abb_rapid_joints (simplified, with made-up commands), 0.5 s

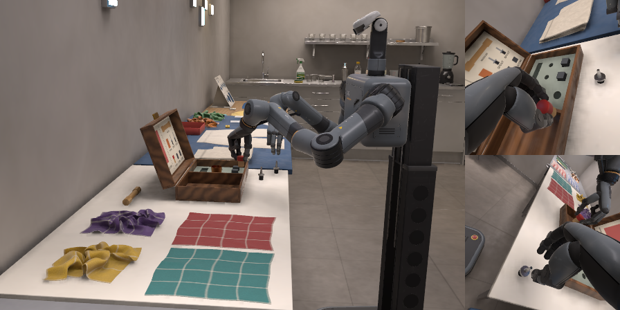R joints -11 38 13 142 78 -97 -37, 373 -245 951, 1 1 -100, 31 95 1, 30, tips 17 23 123, 26 70 124, 6 70 125, -13 40 66. L joints 48 38 -48 112 56 -70 16, 545 -23 972, -2 -1 -100, -58 82 1, 24, tips 16 -24 124, 25 -65 124, 6 -65 125, -14 -42 56. Torso joints 663. Base. Camera 704 1974 1415, -6 -98 -21, -100 6 1
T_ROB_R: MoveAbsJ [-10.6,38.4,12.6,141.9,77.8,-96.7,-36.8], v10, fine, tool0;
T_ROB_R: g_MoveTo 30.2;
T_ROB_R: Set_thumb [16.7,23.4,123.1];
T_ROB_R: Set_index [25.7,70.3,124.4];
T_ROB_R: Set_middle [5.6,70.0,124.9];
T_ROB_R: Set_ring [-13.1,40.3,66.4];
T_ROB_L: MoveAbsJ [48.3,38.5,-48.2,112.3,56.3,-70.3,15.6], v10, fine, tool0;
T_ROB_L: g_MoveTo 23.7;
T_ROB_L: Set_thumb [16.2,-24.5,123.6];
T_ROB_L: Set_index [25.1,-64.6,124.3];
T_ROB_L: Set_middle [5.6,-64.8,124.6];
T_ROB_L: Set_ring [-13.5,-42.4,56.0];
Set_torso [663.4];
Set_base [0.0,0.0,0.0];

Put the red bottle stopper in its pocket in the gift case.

T_ROB_R: g_MoveTo 30.8;
T_ROB_R: Set_thumb [16.8,23.9,123.1];
T_ROB_R: Set_index [25.9,69.8,124.2];
T_ROB_R: Set_middle [5.6,70.5,125.1];
T_ROB_R: Set_ring [-13.2,40.7,66.4];
T_ROB_L: MoveAbsJ [52.7,27.9,-54.0,98.4,53.5,-64.9,12.2], v200, fine, tool0;
T_ROB_L: g_MoveTo 8.7;
T_ROB_L: Set_thumb [17.0,-35.6,121.5];
T_ROB_L: Set_index [25.2,-59.1,122.8];
T_ROB_L: Set_middle [5.6,-59.1,122.6];
T_ROB_L: Set_ring [-13.3,-41.7,56.5];
